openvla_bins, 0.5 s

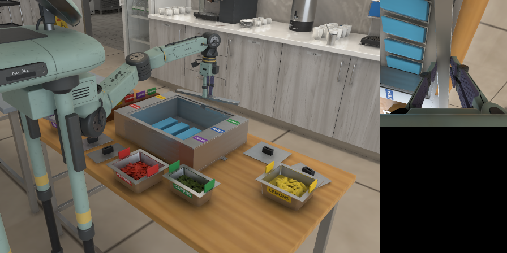R 77 -159 1619, -6 92 38, 47 -31 83, 30. Base. Camera 750, 2 -90 -44

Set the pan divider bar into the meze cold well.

90 137 87 129 34 82 0 128 128 128
